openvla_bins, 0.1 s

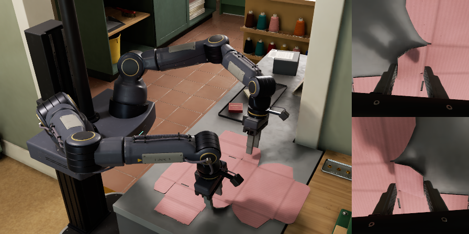R 113 241 1174, 15 72 67, -52 63 -57, 46. L 264 105 1370, -6 91 40, -53 31 -79, 45. Base. Camera 888, -4 -84 -55

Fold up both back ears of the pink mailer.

128 128 128 128 128 128 105 128 128 128 128 128 128 103 128 128 128
